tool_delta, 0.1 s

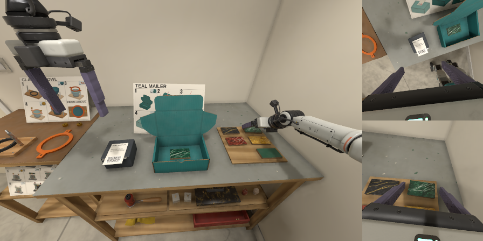R 439 465 579, 2 72 69, 100 0 -3, 117. L -285 180 304, 0 100 0, 99 0 -13, 128. Base. Head 8 36. Camera 513, 0 59 81, 100 0 0

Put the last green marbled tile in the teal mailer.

R494501515500500500500 B500500500
